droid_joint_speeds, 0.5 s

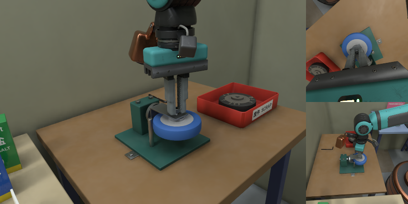R joints 0 5 100 1 75 17, 700 0 101, -1 1 -100, 30 95 1, 12. Camera 382 297 296, 74 -55 -39, -62 -78 -6

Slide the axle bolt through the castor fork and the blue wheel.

[0.00, 0.00, 0.00, 0.00, 0.00, 0.04, 0.78]
